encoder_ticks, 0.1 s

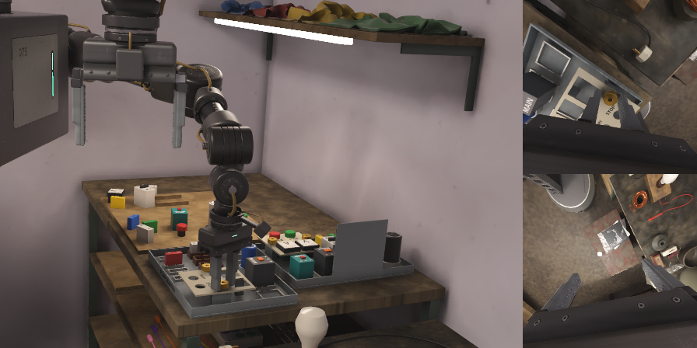R joints 154 46 -147 96 -83 38 -164, 461 -477 448, 0 0 -100, 97 26 0, 110. L joints 82 -10 -109 60 -71 2 -56, 536 -33 65, 0 0 -100, -61 -79 0, 31. Torso joints 838. Camera 699 -1308 628, -8 97 -25, 99 9 7
3795,2569,374,3139,1101,2481,182,110,2986,1933,810,2735,1240,2070,1414,31,838

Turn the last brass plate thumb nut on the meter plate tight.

3795,2569,375,3140,1101,2481,182,110,2979,1935,824,2731,1230,2058,1750,31,838
